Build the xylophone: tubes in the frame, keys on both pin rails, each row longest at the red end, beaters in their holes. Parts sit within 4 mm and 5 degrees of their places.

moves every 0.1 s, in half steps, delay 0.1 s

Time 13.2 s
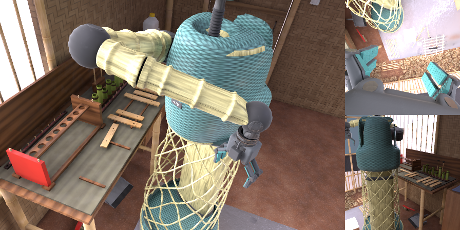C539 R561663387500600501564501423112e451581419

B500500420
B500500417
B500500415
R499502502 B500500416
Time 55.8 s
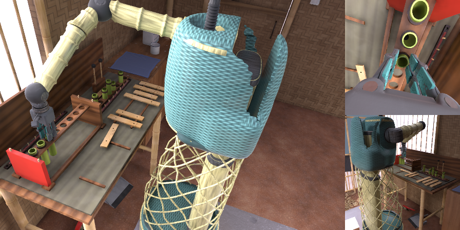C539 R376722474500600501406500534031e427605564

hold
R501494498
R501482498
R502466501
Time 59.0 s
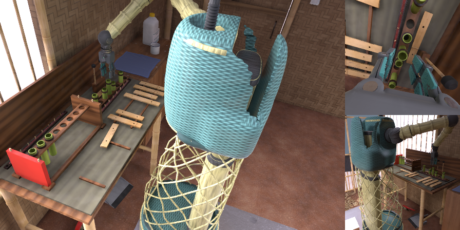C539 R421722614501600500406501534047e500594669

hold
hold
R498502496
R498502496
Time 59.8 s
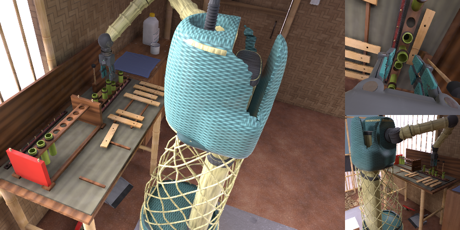C539 R421726615501600501406501534047e498595668

R500530500
R500528500
R500522500
R500512500
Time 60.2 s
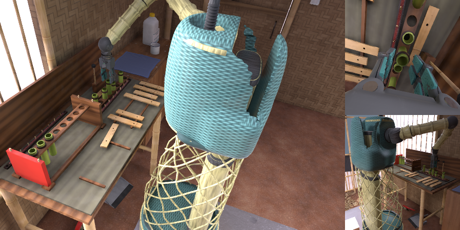C539 R421732615501600501406501534047e495598667

R500504500500500500478
hold
hold
hold
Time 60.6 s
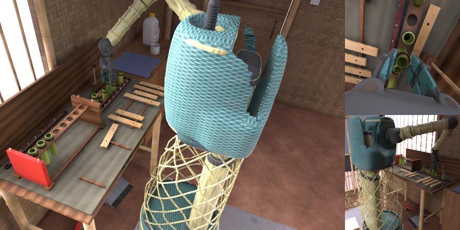C539 R420733615501600501406501534029e495599668

R500496497
R500484497500500500494
R501462498
R501438498
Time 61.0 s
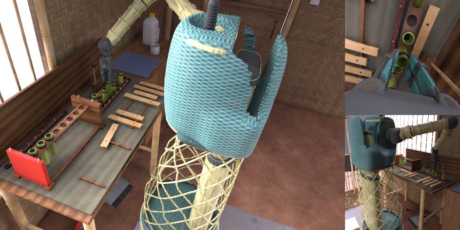C539 R420732615501600501406501534029e495598668

R499418494
R497404488
R492400474
R486408456
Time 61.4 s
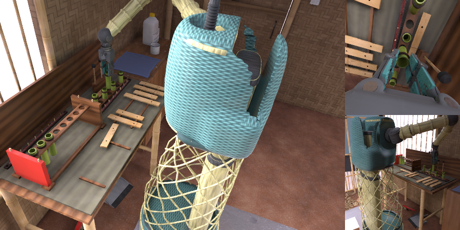C539 R420715614501600500406501534028e502589668

R481416437
R476426420
R472436405e456458458
R468448394e444464451
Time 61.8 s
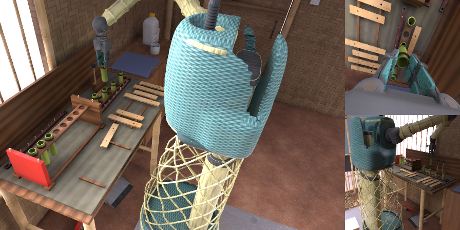C539 R416696601501600501406501534028e499579663

R467460389
R465468385
R464474383
R462478379
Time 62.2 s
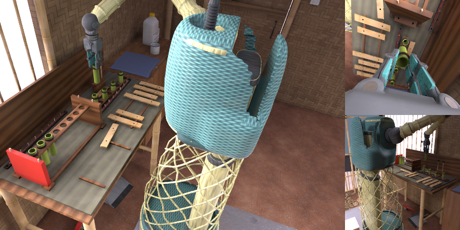C539 R408685575501600501406501534028e481571646

R464482381
R464484383
R465484382
R464486383
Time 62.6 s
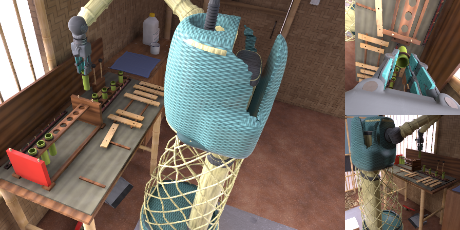C539 R401681552501600501406501534028e469568633

R464486381
R464484381
R465486382
R465490385
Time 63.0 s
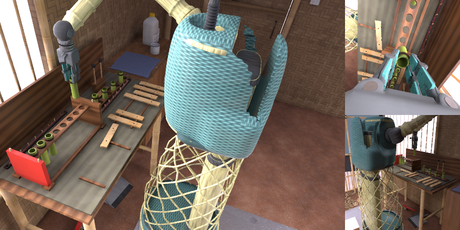C539 R393677527501600501406501534028e456567613

R465498385
R464508386
R467522393
R473538411e465522417
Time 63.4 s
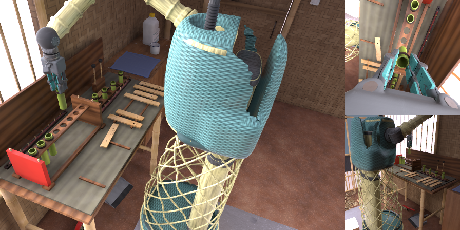C539 R386676502501600501406501534028e445570592

R480548434
R488554463
R492548484
R497536498
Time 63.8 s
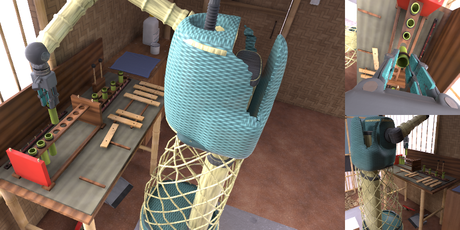C539 R381685486501600501406501534028e438576578

R499522502
hold
hold
hold
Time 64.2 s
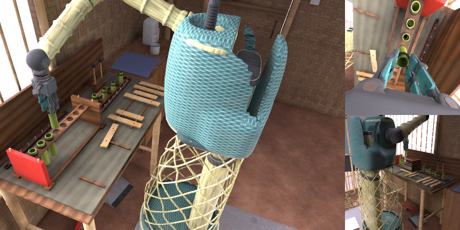C539 R381690486501600501406500534028e436579577

hold
hold
hold
R500500503
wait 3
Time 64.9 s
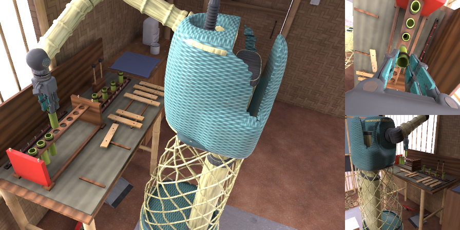C539 R381690486501600501406500534028e436579577

hold
R500514497
R501526498
R501534498
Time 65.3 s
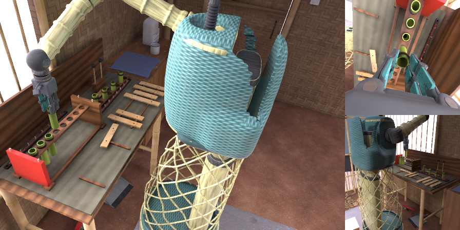C539 R381692486501600501406500534028e436579577

R501536498
R500530500
R500522500
R500520500
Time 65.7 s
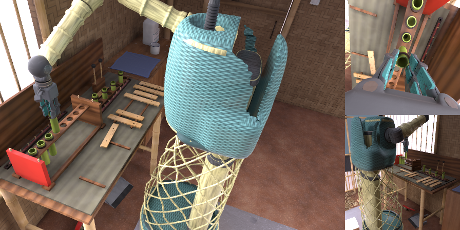C539 R381698486501600501406501534028e435583576

R503526500
R501542498502500501500
R501556498
R500562500
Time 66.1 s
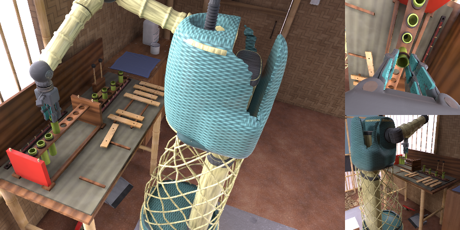C539 R381705486501600501406500534028e433586575

R502564501
R502562501e490528487
R500554500e493520487
R500540500
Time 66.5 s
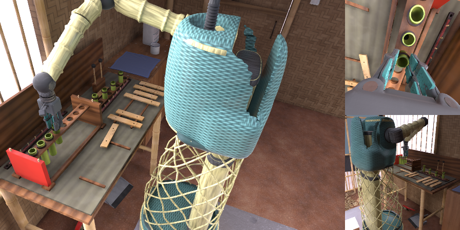C539 R381718486500600501406500534028e431594572

R500522500
R500510500
hold
hold
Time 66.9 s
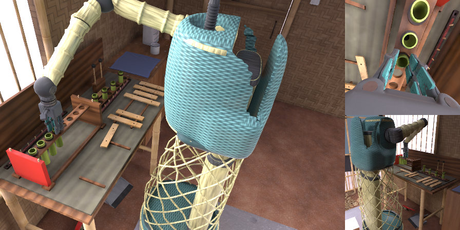C539 R381722486500600502406500534028e430597571

R500502500500500500513
hold
hold
hold
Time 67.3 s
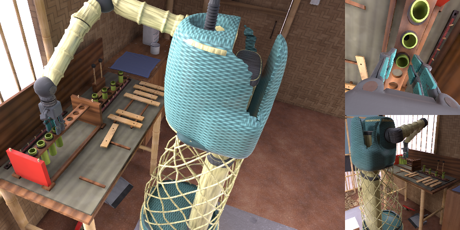C539 R381722486500600502406500534042e430597571

R501496498
R501484498
R502466501
R502444507
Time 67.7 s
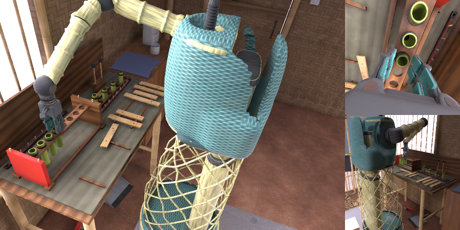C539 R381720486500600502406500534042e430596571

R507436521
R513442543
R519460573500500500505
R527478599e535458583
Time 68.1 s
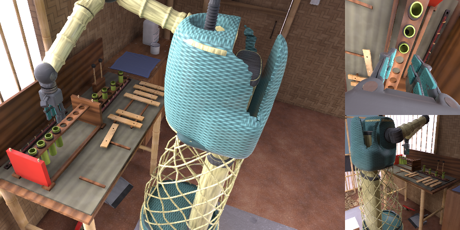C539 R384706495500600501406499534045e435585582

R531494613e539466591
R535502615e540476595
R533506617500500497500e543482594
R532508616
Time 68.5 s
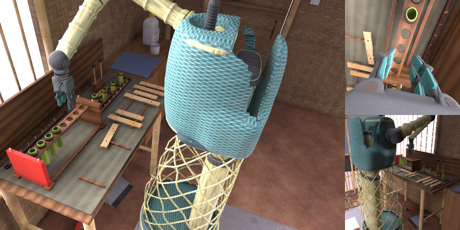C539 R390705517500600501406499534047e441580597

R532508616
R533508617
R533512617
R533514614
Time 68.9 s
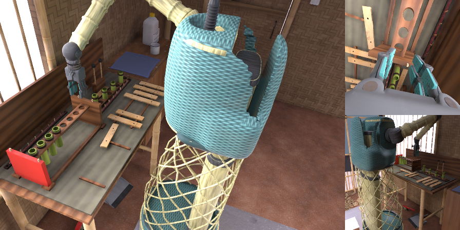C539 R397707542500600500406500534047e452578617

R531524613
R531534607
R525544595
R522556580
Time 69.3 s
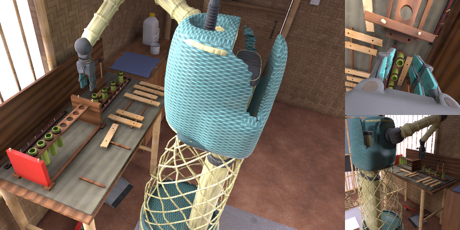C539 R404714568501600500406501533047e466582638

R516560555
R508558532
R503546512
R500530503
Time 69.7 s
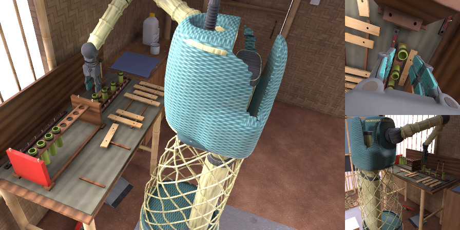C539 R406725577501600501406501533047e466588642

R501518498
hold
hold
hold
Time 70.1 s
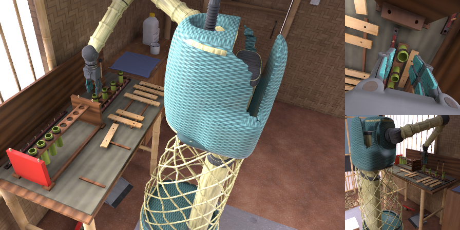C539 R407727577501600501406501534047e465589642

R498510499
R500520500
R500528500
R499530502
R500530500
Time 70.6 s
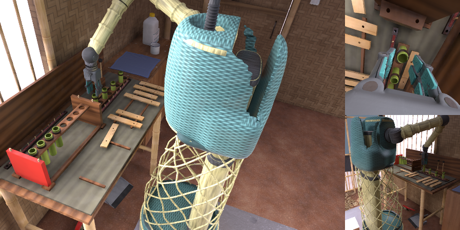C539 R407731577501600501406501534047e464591641

R501526498
R501516498
R500506500500500500478
hold
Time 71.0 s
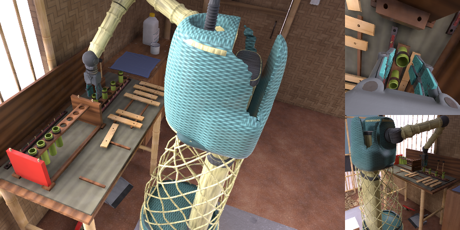C539 R407736577501600501406501534047e462594641

hold
R500502497
hold
hold
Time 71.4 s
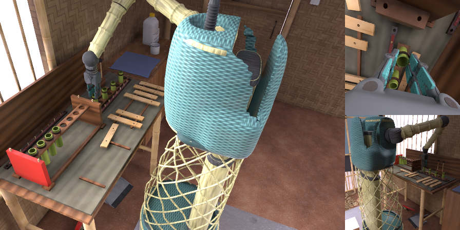C539 R406736577501600501406501534029e462594641

R500500500500500500494
R500488500
R501472498
R501446498
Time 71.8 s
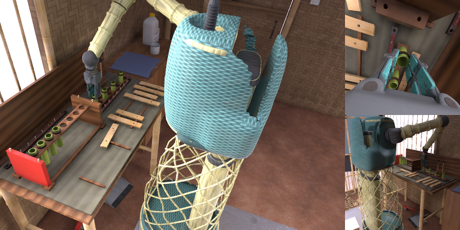C539 R406735577501600501406501534029e463594641

R500420500
R501398498
R501386493
R494386478
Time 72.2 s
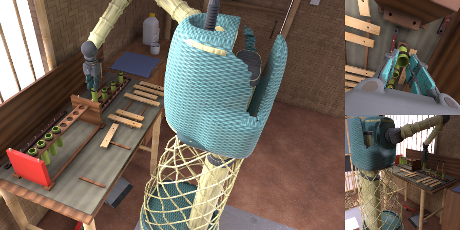C539 R407715577501600501406500534029e472580644

R489394461
R484408439
R479422423e484450452
R475438405
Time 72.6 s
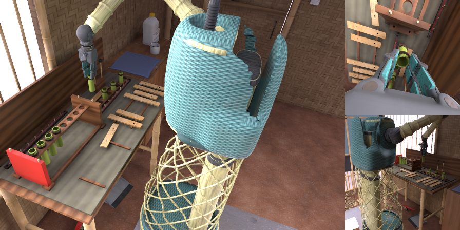C539 R404693567501600501406501534029e472569637

R471452391
R468466384
R466476380
R468486379
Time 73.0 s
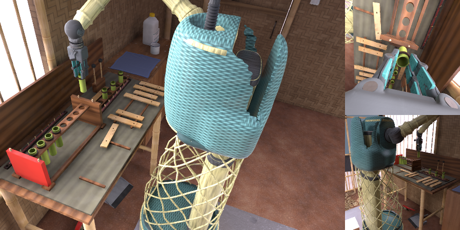C539 R398683547501600501406501534029e464565625

R468490374
R467498376
R468506379e452504402
R471522391
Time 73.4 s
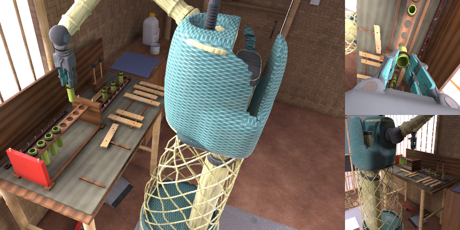C539 R391680520502600501406501534029e452566605

R477534406
R483546437
R489552466
R494542488
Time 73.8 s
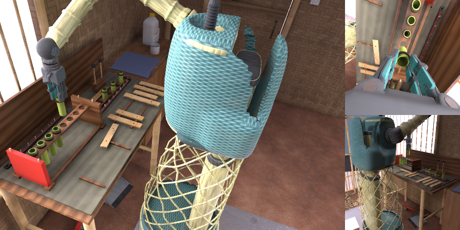C539 R386687500501600502406501534029e442571587

R500528497
R500514500
hold
hold
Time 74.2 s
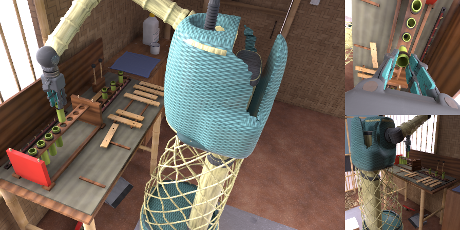C539 R385693498501600501406501534029e440575585

hold
hold
R500514503
R502526504
R502534504
